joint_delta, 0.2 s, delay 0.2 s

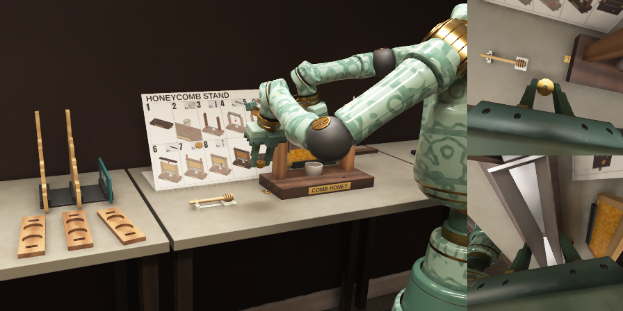R joints 82 3 -91 67 123 -123 48, 475 -30 151, -14 -23 -96, 87 -50 0, 51. L joints 42 44 -42 104 84 -99 40, 507 246 133, 29 -17 -94, -51 -86 0, 31. Torso joints 380. Base. Camera -179 1292 509, 57 -77 -28, -80 -60 2

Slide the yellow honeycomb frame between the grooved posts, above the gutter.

R464492500475447531469490 L500500500500500500500490
